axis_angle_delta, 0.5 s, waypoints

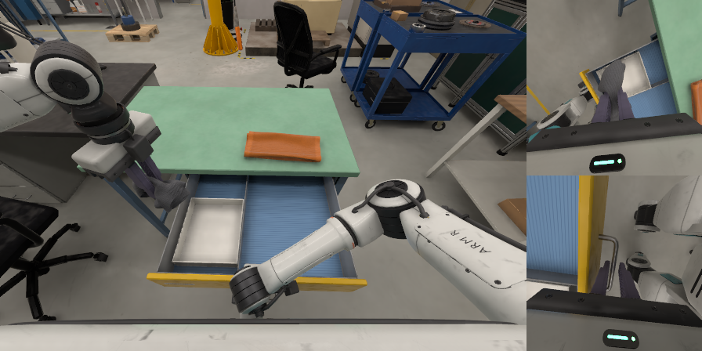R 204 24 43, 1 0 -100, -100 3 -1, 22. L 398 246 330, 0 1 -100, 95 -30 -1, 14. Base. Head 0 52. Camera 146 0 700, 62 0 -78, 0 -100 0

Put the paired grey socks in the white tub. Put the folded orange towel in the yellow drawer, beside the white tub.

right position: 1.8 -1.4 9.1; rotation: -0.09 -0.02 1.00 3.5
left position: 2.5 -5.4 -15.0; rotation: -0.01 -0.03 1.00 16.0; gripper: 1.0
base: 0.0 0.0 0.0
head: -0.1 -0.1
